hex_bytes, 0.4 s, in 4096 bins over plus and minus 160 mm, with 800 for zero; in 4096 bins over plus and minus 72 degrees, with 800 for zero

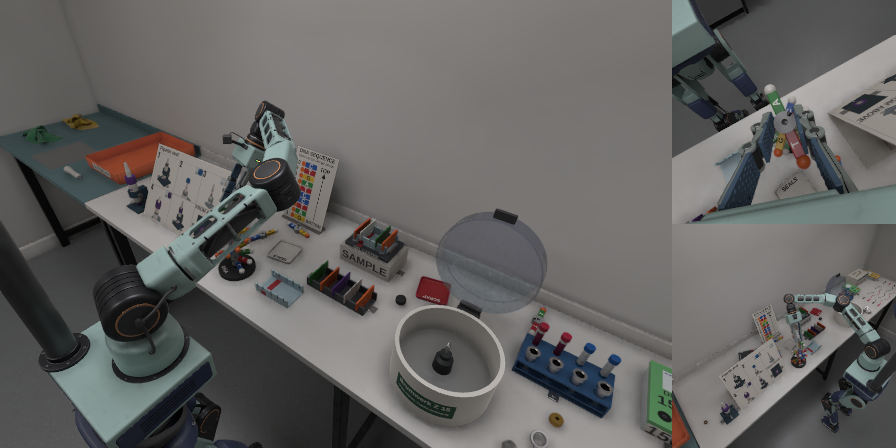R -315 596 947, -46 81 -35, -62 -1 79, 28. Base. Camera 1687, 1 58 81, 100 -2 0

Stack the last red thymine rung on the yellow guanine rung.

80F7C98577FE7F480EDD5800800800
